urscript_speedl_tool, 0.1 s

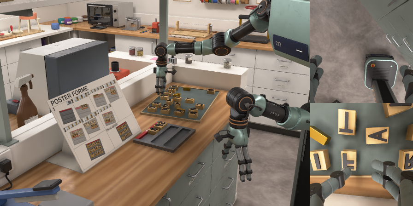R 39 695 1999, 1 100 0, -32 0 -95, 34, tips 0 -26 145, 12 25 147, -12 25 147. L 268 653 1117, 0 100 0, -30 0 95, 126, tips 0 75 145, 12 -74 147, -12 -74 147. Base. Camera 760, 0 36 93, 100 0 0

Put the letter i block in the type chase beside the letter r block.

speedl(in_tool([-0.008, -0.032, 0.004, 0.00, 0.00, 0.00]), a=5) # right
rq_move(187) # right
set_thumb([0.000, 0.000, 0.000]) # right
set_index([0.000, 0.000, 0.000]) # right
set_middle([0.000, 0.000, 0.000]) # right
speedl(in_tool([0.000, 0.000, 0.000, 0.00, 0.00, 0.00]), a=5) # left
rq_move(0) # left
set_thumb([0.000, 0.000, 0.000]) # left
set_index([0.000, 0.000, 0.000]) # left
set_middle([0.000, 0.000, 0.000]) # left
set_base([0.000, 0.000, 0.00])
